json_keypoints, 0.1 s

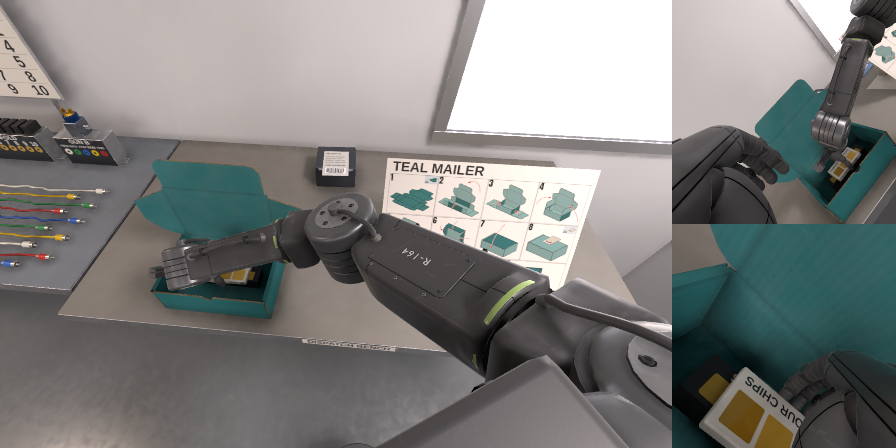R 584 42 45, 2 -1 -100, 87 -50 3, 50, tips 12 8 104, 17 70 105, 3 71 105, -11 72 102, -23 67 92. L 371 294 343, 18 -19 -97, -69 68 -26, 62, tips 13 -2 105, 18 -76 105, 3 -77 105, -11 -77 102, -23 -78 91. Base. Camera 124 -29 659, 60 -27 -75, -41 -91 0
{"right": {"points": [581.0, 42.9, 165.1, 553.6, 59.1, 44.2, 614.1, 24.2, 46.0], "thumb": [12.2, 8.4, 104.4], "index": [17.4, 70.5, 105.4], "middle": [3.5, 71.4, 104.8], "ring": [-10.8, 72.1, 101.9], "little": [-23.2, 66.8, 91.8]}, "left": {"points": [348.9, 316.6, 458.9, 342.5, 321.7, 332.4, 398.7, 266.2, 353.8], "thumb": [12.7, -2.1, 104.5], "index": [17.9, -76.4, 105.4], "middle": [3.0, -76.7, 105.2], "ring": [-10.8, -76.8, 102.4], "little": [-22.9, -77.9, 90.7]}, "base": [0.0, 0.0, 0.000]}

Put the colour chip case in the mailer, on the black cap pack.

{"right": {"points": [581.5, 42.4, 164.2, 560.3, 54.7, 43.5, 607.9, 27.2, 44.9], "thumb": [12.2, 18.4, 103.5], "index": [17.4, 64.5, 104.9], "middle": [3.5, 68.4, 104.2], "ring": [-10.7, 70.1, 101.8], "little": [-23.3, 67.1, 91.8]}, "left": {"points": [348.9, 316.6, 458.9, 342.6, 322.0, 332.3, 398.8, 266.4, 353.7], "thumb": [12.8, -1.9, 104.5], "index": [17.9, -75.9, 105.4], "middle": [3.0, -76.9, 105.2], "ring": [-10.7, -76.4, 102.4], "little": [-23.0, -78.1, 90.9]}, "base": [-0.1, 0.2, 0.000]}
